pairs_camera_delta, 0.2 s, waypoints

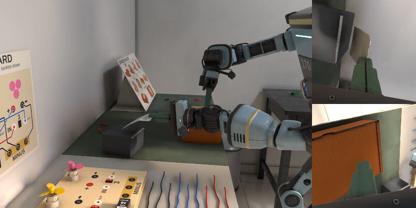R 209 -1 1205, -17 95 -27, -2 -28 -96, 0. L -11 45 1030, -93 -1 37, -8 -97 -24, 0. Base. Camera 1232, 1 -96 -26

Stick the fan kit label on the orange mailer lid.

R: position x=+0 y=+0 z=+0 rotation rx=-0.1 ry=+0.0 rz=-0.2 | L: position x=+42 y=-53 z=+41 rotation rx=-0.5 ry=+0.2 rz=+0.4 grip=-1 | base forward=+0 left=+0 turn_left=+0.0
